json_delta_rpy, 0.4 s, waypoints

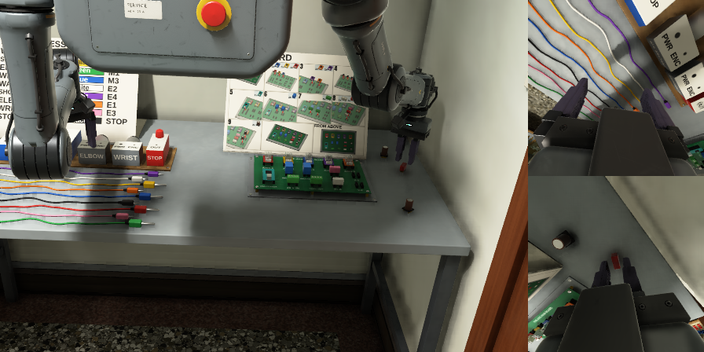R 525 -557 43, 0 0 -100, -53 -85 0, 25. L 380 320 102, 0 0 -100, 64 -77 0, 94. Base. Camera -847 -104 696, 88 -4 -47, -1 -100 5

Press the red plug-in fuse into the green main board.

{"right": {"position": {"x": 0.5, "y": 0.5, "z": -14.7}, "rotation": {"roll": 0.0, "pitch": 0.0, "yaw": 2.0}}, "left": {"position": {"x": 0.0, "y": 0.1, "z": 0.0}}, "base": {"forward": 0.0, "left": -0.6, "turn_left": 0.0}}
